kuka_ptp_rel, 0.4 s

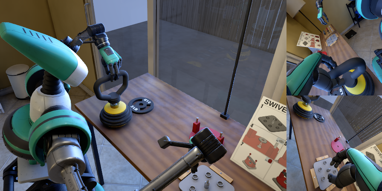R joints -6 87 50 91 118 -96 -47, 438 -457 220, 0 1 -100, 58 82 1, 24, tips 15 27 124, 23 66 125, 6 67 125, -10 40 66, -21 39 59. L joints 117 63 -62 127 121 -79 -2, 357 100 266, 1 0 -100, -27 96 0, 20, tips 14 -31 124, 25 -66 125, 6 -67 125, -10 -43 56, -22 -42 51. Torso joints 148. Base. Camera 113 -829 803, 33 76 -56, 91 -42 -3

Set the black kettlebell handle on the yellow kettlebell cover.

R: GRIP(24.0)
L: PTP_REL {A1 -0.45, A2 0.34, A3 -0.09, A4 0.50, A5 -0.28, A6 0.38, A7 -0.12}
L: GRIP(5.0)
L: SET_thumb({thumb_x 1.4, thumb_y 0.0, thumb_z -1.0})
